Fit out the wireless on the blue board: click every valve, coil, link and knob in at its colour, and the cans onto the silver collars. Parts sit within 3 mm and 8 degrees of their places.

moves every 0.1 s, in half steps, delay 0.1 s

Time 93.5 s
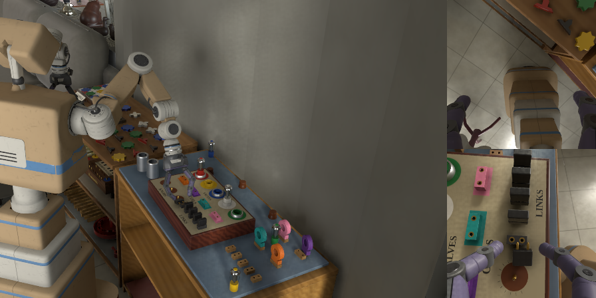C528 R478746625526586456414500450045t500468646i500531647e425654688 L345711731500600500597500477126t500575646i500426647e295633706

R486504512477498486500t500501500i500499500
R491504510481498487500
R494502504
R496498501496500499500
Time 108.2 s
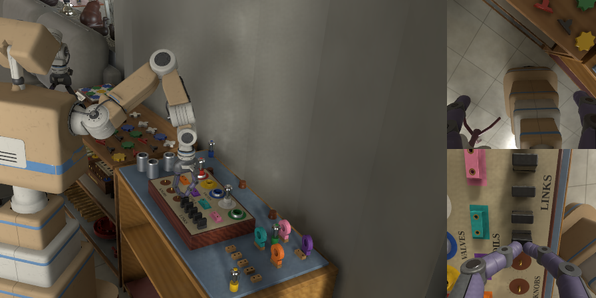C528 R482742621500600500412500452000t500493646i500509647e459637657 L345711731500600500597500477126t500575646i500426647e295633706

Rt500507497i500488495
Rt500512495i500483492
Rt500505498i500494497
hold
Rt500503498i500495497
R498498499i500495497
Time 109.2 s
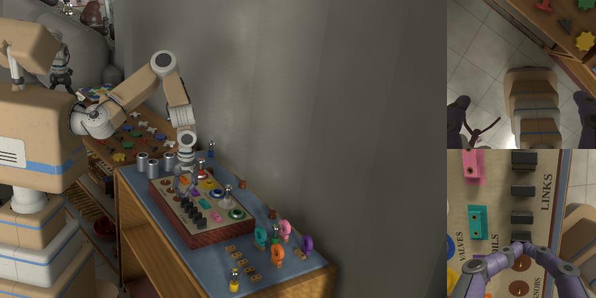C528 R482744622500600500412500452000t500495645i500507646e460638657 L345711731500600500597500477126t500575646i500426647e295633706

R502528501t500512494i500481491
R500530500t500522487i500467479
R500530500t500527482i500459471
Rt500526483i500460472
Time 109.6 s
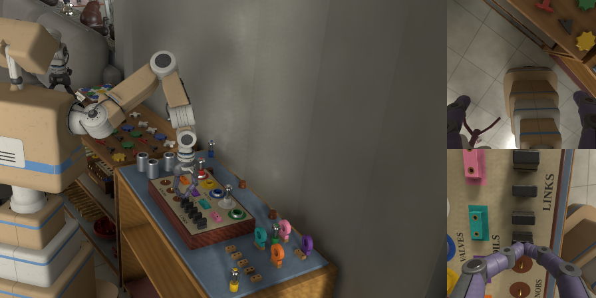C528 R483744622501600500412501452000t500497644i500507644e460639657 L344711731500600500597500477126t500575646i500426647e296633706

hold
Rt500498503i500499503
R497520497
R495504496
R495494496i500498502
R497488497t500501500i500498499
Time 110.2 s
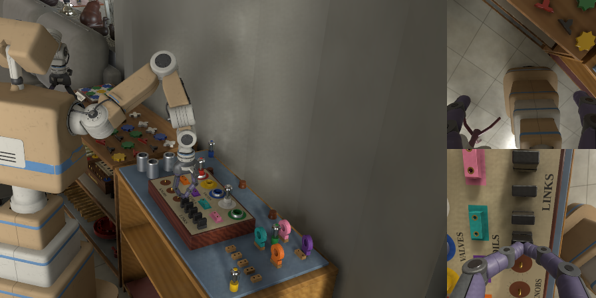C528 R482744622501600500412501452000t500495645i500507646e460639657 L345711731500600500597500477126t500575646i500426647e296633706

R497486497t500515493i500480489
Rt500525484i500465476
Rt500529480i500459469
hold
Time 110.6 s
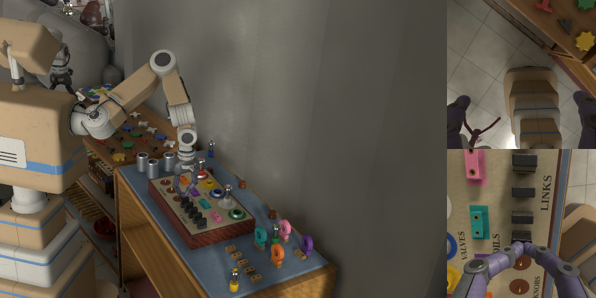C528 R482742621500600500412500452000t500496646i500507646e459638657 L345711731500600500597500477126t500575646i500426647e295633706

hold
Rt500523485i500464475
Rt500505495i500484490
Rt500482500i500512499
Rt500476501i500523501
Rt500478502
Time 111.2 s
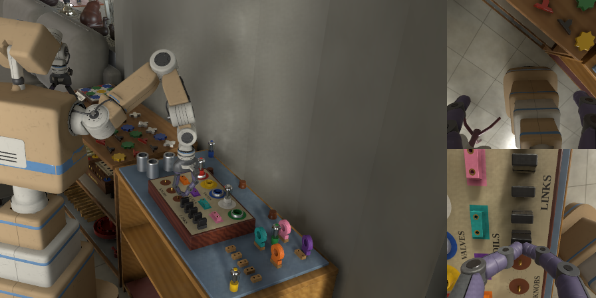C528 R482742621500600500412500452000t500493644i500506644e459637657 L345711731500600500597500477126t500575646i500426647e295633706

Ri500515502
hold
hold
hold
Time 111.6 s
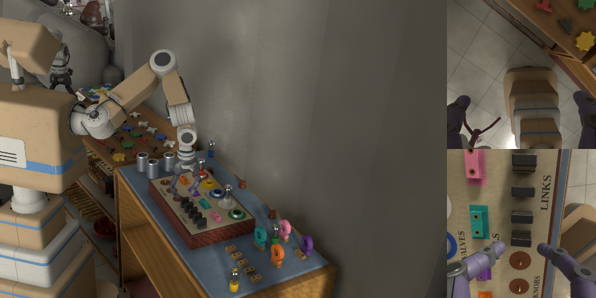C528 R482742621500600500412500452041t500471646i500528647e459637657 L345711731500600500597500477126t500575646i500426647e295633706

Rt500501500i500499500
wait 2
R511484516496492499500t500498500i500502500
R528474536493486496500i500503500
R543482556492480493500
R554498568490476492500
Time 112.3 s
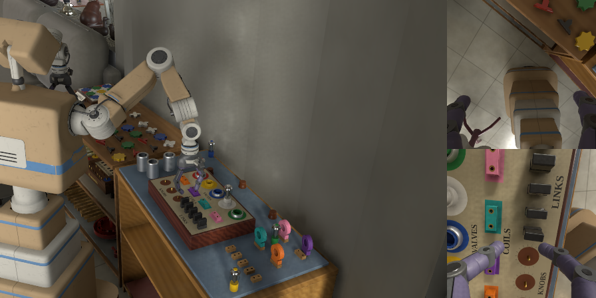C528 R488739629503600496417500444044t500470646i500530647e454638663 L345711731500600500597500477126t500575646i500426647e295633706

R561510572490474492500e484526537
R560516574492474491500e490530530
R560518574493476489500e495534528
R558518574493476489500
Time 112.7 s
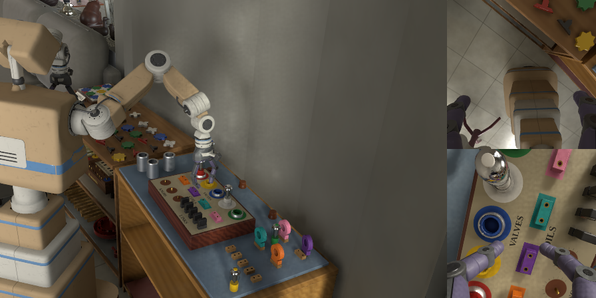C528 R502743645510599490429499429044t500469646i500531647e451644670 L345711731500600500597500477126t500575646i500426647e295633706

R560518574493474489500
R559520572494474487500
R559520572494476487500
R561520572494474487500
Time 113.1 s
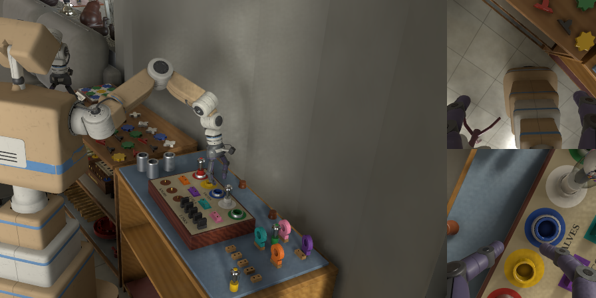C528 R514747659518597486442499419045t500469646i500531647e452651674 L345711731500600500597500477126t500575646i500426647e295633706

R559520570496474486500
R559520570496474486500
R557524569496476486500
R554530566496476486500
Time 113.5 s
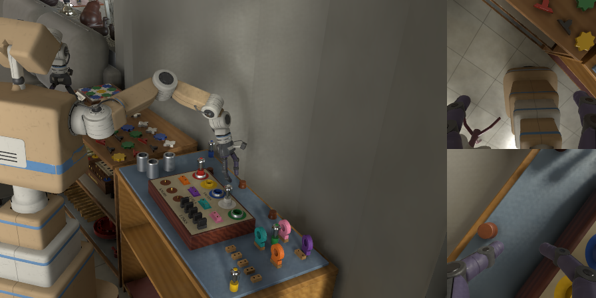C528 R528753675529595486458499409045t500469646i500531647e455661675 L345711731500600500597500477126t500575646i500426647e295633706

R543532550497480489500
R530528531499484491500
R515516513500490494500
hold
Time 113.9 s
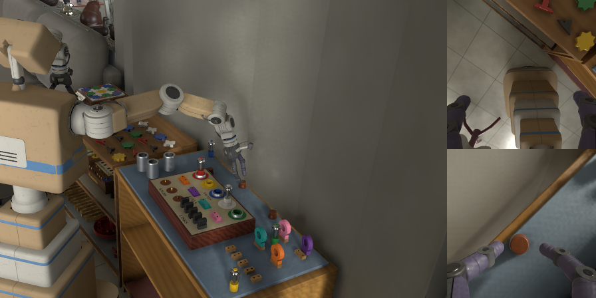C528 R537760686537592488471499404045t500469646i500531647e461674672 L345711731500600500597500477126t500575646i500426647e295633706

hold
hold
hold
hold
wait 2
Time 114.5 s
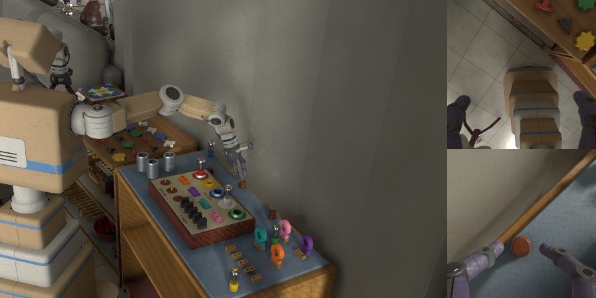C528 R537760685538592489472500404045t500469646i500531647e461674672 L345711731500600500597500477126t500575646i500426647e295633706

hold
R497510497t500506500i500495500
R497524497
R497524497t500506500i500494500
R496516499t500506500i500494500
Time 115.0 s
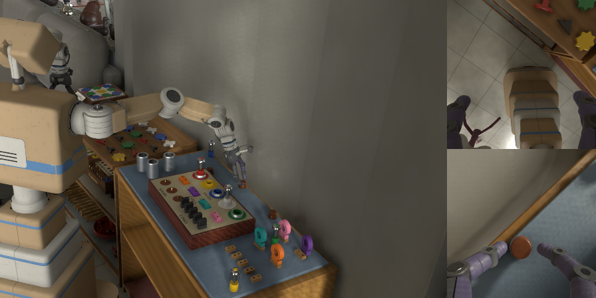C528 R537764686537592489472500404034t500475646i500526647e461678671 L345711731500600500597500477126t500575646i500426647e295633706

R495506496t500506500i500494500
Rt500506500i500494500
R496496499t500506500i500494500
Rt500506498i500491497
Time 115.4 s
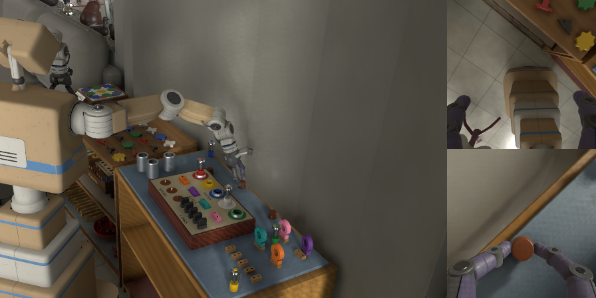C528 R537766686538592489472500404024t500481647i500521647e462679671 L345711731500600500597500477126t500575646i500426647e295633706

Rt500517493i500474489
Rt500527486i500461478
R497492497t500529484i500457474
R495476496500502500500t500530484i500457474
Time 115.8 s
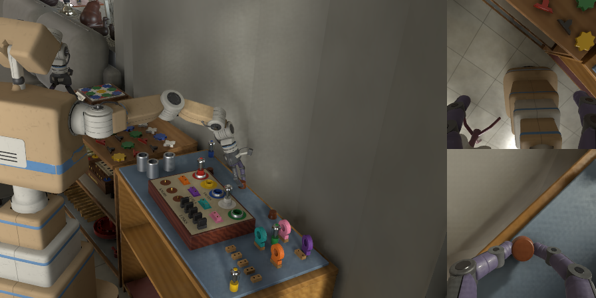C528 R537766685538592489472500404020t500483646i500520646e462679671 L345711731500600500597500477126t500575646i500426647e295633706

R493456496500508500500
R483436488500518500500
R469422477500526500500
R454430462500530500500
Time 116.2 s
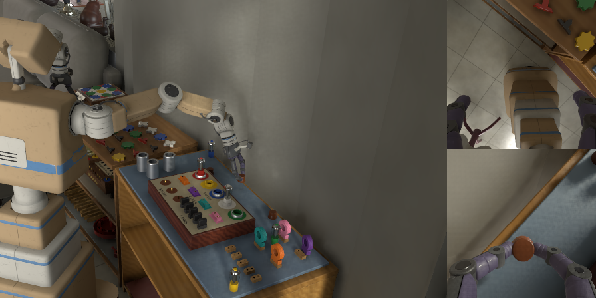C528 R534754683536592485460500408020t500483646i500520646e458669674 L345711731500600500597500477126t500575646i500426647e295633706

R441444449500532500500e452434524
R431462442500534500500e448446523
R426476438497534501500e451464522
R426484438497532501500e454472519
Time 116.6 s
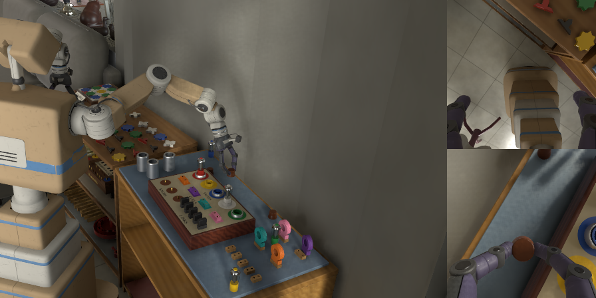C528 R523746673532592478442501419020t500483646i500520646e449658679 L345711731500600500597500477126t500575646i500426647e295633706

R424486437497532501500e458472514
R424488435497532501500
R426488436498532499500
R426490436500532500500
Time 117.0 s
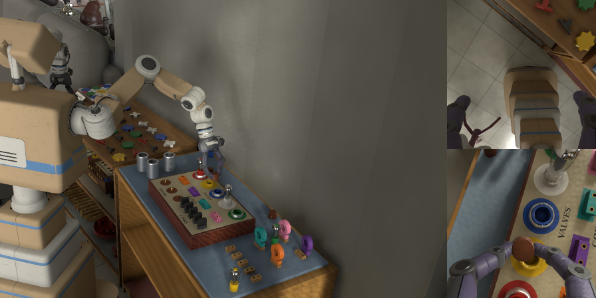C528 R507743660526592471425501434020t500483646i500520646e439651682 L345711731500600500597500477126t500575646i500426647e295633706

R426490438499534502500
R426490438497532501500
R426492436497532501500
R428496437499532502500e486484498
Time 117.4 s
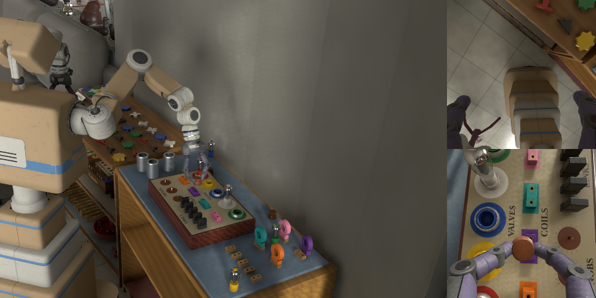C528 R490742647519592465411501454020t500483646i500520646e431647683 L345711731500600500597500477126t500575646i500426647e295633706

R431502442499530502500e493488496
R444510452497526501500
R462516469498520499500
R479510481
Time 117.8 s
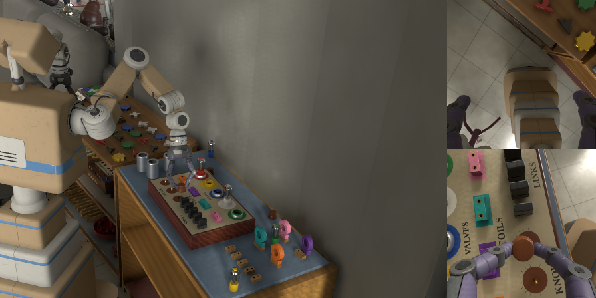C528 R476744635511592462403501475020t500483646i500520646e429645683 L345711731500600500597500477126t500575646i500426647e295633706

hold
R496498499499500502500
R498498499
hold
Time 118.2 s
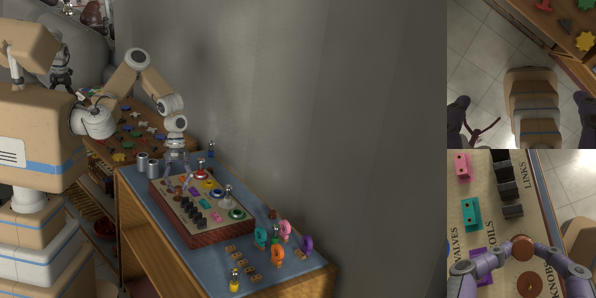C528 R476745634509592461403500476020t500483646i500520646e430645683 L345711731500600500597500477126t500575646i500426647e295633706

hold
hold
R498496499
hold
R498498499
R498498499
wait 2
R498504499
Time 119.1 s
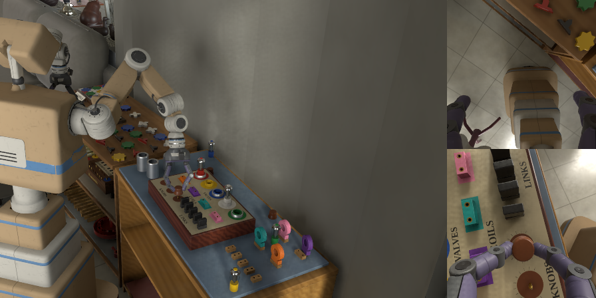C528 R476745634509592461403500476020t500483646i500520646e430646683 L345711731500600500597500477126t500575646i500426647e295633706

R498514499502500501500
R499520497
R499522497
R499524497
